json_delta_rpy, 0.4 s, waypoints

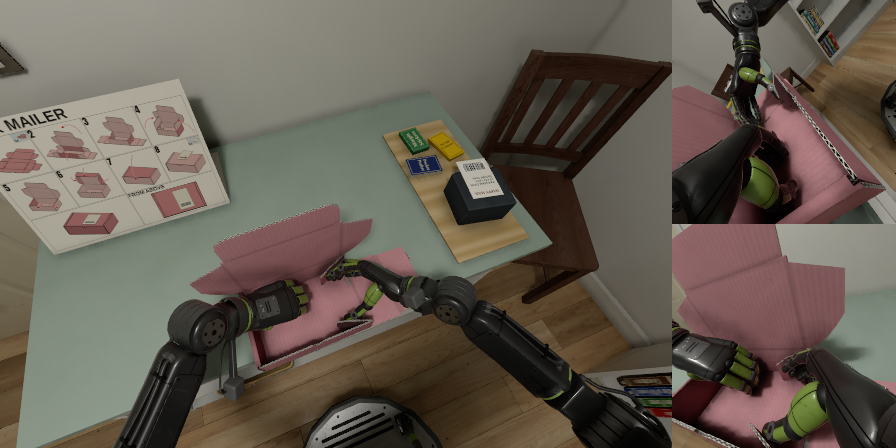R 451 -49 849, -1 79 -62, 100 2 1, 75, tips 15 2 125, 21 92 126, 4 92 125, -12 93 122, -27 93 108. L 465 72 817, 20 -2 -98, 0 100 -2, 34, tips 15 -25 123, 21 -74 124, 4 -75 125, -13 -77 122, -28 -78 110. Base. Camera 286 24 1471, 46 -17 -87, -35 -94 0

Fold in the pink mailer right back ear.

{"right": {"position": {"x": 2.3, "y": -69.4, "z": -0.5}, "grip": 0.58, "thumb": {"thumb_x": 0.6, "thumb_y": 13.5, "thumb_z": 0.1}, "index": {"index_x": -0.1, "index_y": -7.1, "index_z": 0.0}, "middle": {"middle_x": 0.0, "middle_y": -3.7, "middle_z": 0.0}, "ring": {"ring_x": 0.0, "ring_y": -1.0, "ring_z": 0.0}, "little": {"little_x": -0.2, "little_y": 1.6, "little_z": -0.2}}, "left": {"position": {"x": -1.1, "y": 4.0, "z": -12.2}, "rotation": {"roll": 1.5, "pitch": 0.4, "yaw": 0.2}, "grip": 0.43, "thumb": {"thumb_x": -0.1, "thumb_y": 6.6, "thumb_z": 1.0}, "index": {"index_x": 0.6, "index_y": -1.5, "index_z": 0.9}, "middle": {"middle_x": 0.0, "middle_y": -0.1, "middle_z": 0.0}, "ring": {"ring_x": 0.0, "ring_y": -0.1, "ring_z": 0.0}, "little": {"little_x": 0.0, "little_y": -0.2, "little_z": 0.0}}, "base": {"forward": 0.0, "left": -0.1, "turn_left": 0.0}}
